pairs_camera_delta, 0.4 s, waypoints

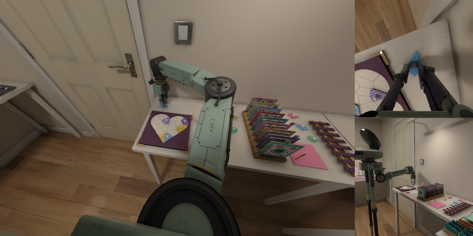R -94 -105 776, 0 67 74, 49 -64 59, 22. Base. Head 10 48. Camera 538, 0 -67 -74

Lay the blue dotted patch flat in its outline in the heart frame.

position x=+1 y=+5 z=+6 rotation rx=+0.1 ry=+0.0 rz=+0.0 | base forward=+0 left=+1 turn_left=+0.0
